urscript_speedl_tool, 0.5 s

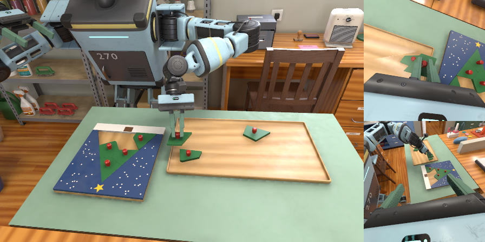R -476 250 788, 82 51 -26, -22 -13 -97, 110. L -35 500 587, 1 75 -66, -100 1 -1, 15. Base. Camera 593, -3 61 79, 100 4 0

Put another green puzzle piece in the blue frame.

speedl(in_tool([0.000, 0.000, 0.000, 0.00, 0.00, 0.00]), a=5) # right
rq_move(0) # right
speedl(in_tool([-0.015, 0.116, -0.013, -0.49, 0.00, 0.56]), a=5) # left
rq_move(255) # left
set_base([0.000, 0.000, 0.000])
